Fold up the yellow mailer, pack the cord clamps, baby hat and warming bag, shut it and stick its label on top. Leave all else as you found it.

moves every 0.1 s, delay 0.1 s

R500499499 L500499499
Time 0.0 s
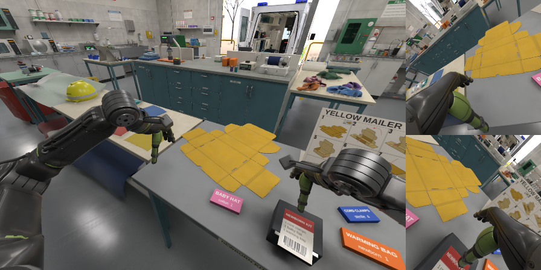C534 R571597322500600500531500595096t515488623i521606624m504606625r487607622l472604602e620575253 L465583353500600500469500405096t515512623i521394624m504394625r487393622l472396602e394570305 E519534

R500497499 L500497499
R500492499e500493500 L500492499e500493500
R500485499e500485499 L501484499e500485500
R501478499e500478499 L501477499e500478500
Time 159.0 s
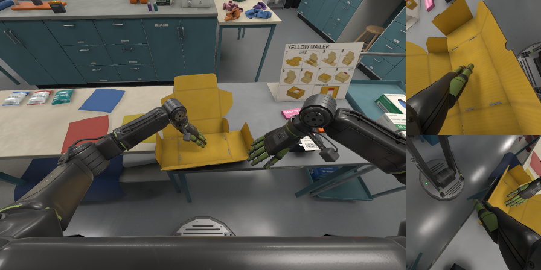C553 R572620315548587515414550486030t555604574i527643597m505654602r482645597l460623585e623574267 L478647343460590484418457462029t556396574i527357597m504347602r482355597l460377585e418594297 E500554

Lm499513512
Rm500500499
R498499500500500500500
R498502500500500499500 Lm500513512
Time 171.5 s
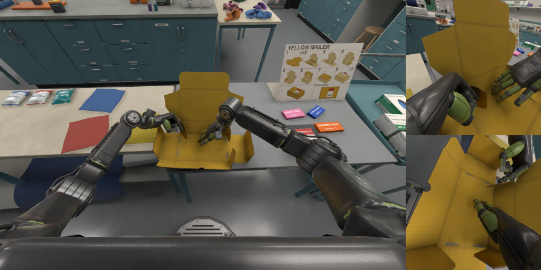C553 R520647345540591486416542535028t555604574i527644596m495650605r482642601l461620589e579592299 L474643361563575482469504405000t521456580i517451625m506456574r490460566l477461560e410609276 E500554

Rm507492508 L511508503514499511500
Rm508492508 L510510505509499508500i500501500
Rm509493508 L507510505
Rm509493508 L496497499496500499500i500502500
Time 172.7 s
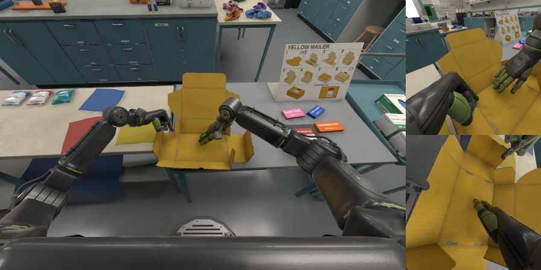C553 R520648345540591485417542537029t555604574i527644596m500652603r482642601l461621588e579592299 L463628351550586488467506406000t521456580i518454624m506456574r490460566l477461560e393601267 E500554

Rm512494506 L495480475510502506500i500498501
Rm512494506 L497488484
Rm513494506 L498496494
Rm514494506l500499501 L499499500500500500500
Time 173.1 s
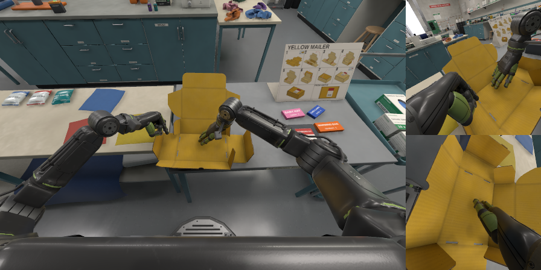C553 R521648345540590485418543537029t555604574i527644596m501653602r482642601l461621588e579592299 L461622343544590497465514407000t521456580i518453624m506456574r490460566l477461560e388598262 E500554

Rm514494506l499502497 L500500501
Rm514494506
L499500499501501500500
L497499493505506502500
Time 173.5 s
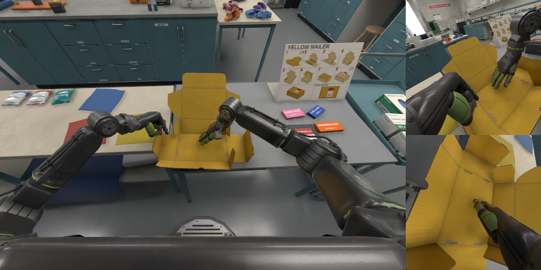C554 R521648345540590485418543538030t555604574i527644596m505654601r482642601l460620588e579592299 L461622343544590497465514408000t521456580i518452624m506456574r490460566l477461560e387598262 E500554

L497499487509511505500
Rl500502497 L496499484512513506500
L496500483512513506500
Rm511492507 L496500483512513506500
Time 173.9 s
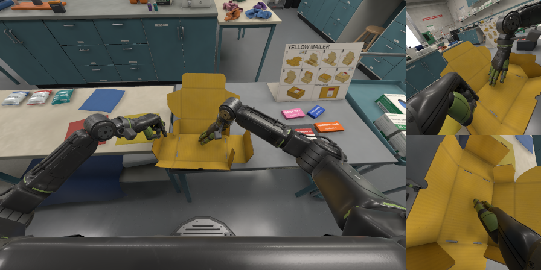C554 R521648345540590485418543538030t555604574i527644596m505654601r482642601l460621588e579592299 L459622338537593504450523417000t521456580i518452624m506456574r490460566l477461560e383595257 E500554

L497499483512513506500
Rm511492508 L496499484512514506500
L496500483512514506500
L496501483512513506500
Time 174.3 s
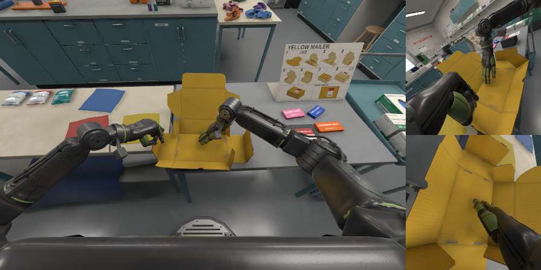C553 R521648345540590485418543538030t555604574i527644596m505654601r482642601l461620588e579592299 L457622331530594514432531434000t521456580i518452624m506456574r490460566l477461560e378589251 E500554

L496501482513513505500
L497504481513513504500
L497508480513513502500
L497512478514513500500
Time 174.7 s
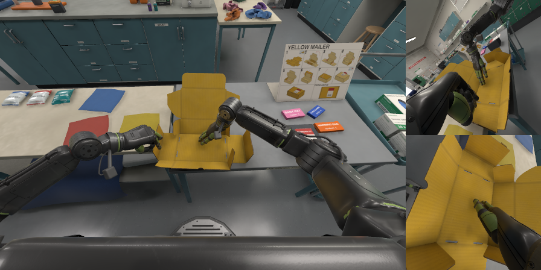C553 R521648345540590485418543538030t555604574i527644596m505654601r482642601l461620588e579592299 L456623324527593526419536455000t521456580i518452624m506456574r490460566l477461560e373582245 E500554

L497515477514513499500
L497517476514513498500
L497518477515512497500
Rm510492508 L497519480515511498500
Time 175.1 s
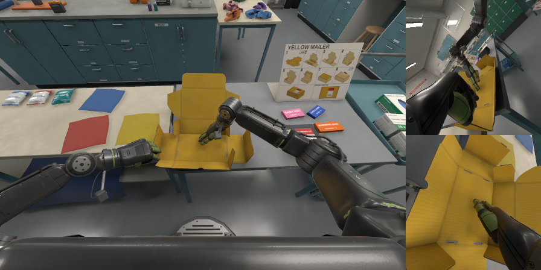C553 R521648345540590485418543538030t555604574i527644596m505654602r482642601l461620588e579592299 L455629314534586539413545479000t521456580i518452624m506456574r490460566l477461560e373583234 E500554

L497520485513510498500
L498524494510508498500
Rm510492507 L499528503507506499500
L500527510504504499500
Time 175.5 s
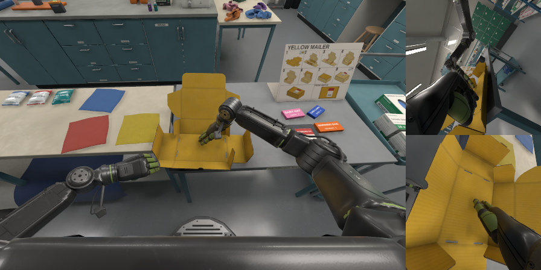C553 R521648345540590485418543538030t555604574i527644596m504654601r482642601l461621588e579592299 L454639310543577548413549498000t521456580i518452624m506456574r490460566l477461560e382595226 E500554

Rm511491508 L500522515503503499500
L500508521
Rm510491509 L501494525
L503487527
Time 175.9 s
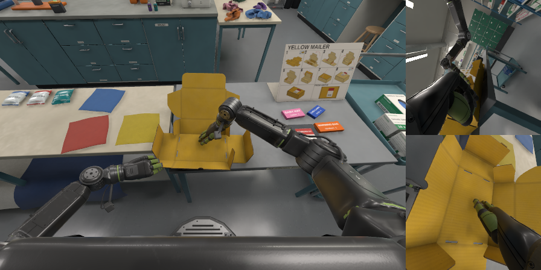C553 R521648345540590485418543538030t555604574i527644596m505654601r482642601l461621588e579592299 L454646317545575549414550503000t521456580i518452624m506456574r490460566l477461560e386602232 E500554

L506487527499501501500i499499500e499500528
L510489525497502501500e500499532
L512492522493504501500
L513494518489507500500i499498501
